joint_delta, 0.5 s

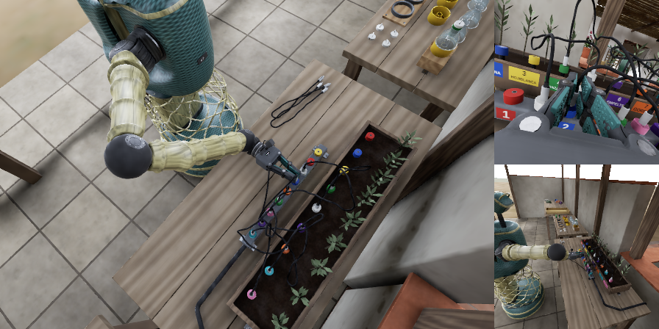R joints 116 39 34 127 -11 85 133, 785 -210 92, 100 -6 1, -7 -100 0, 11. Torso joints 512. Camera 931 -605 1100, -28 30 -91, 81 59 -5

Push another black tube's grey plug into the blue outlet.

R490499500492515474504489 T499
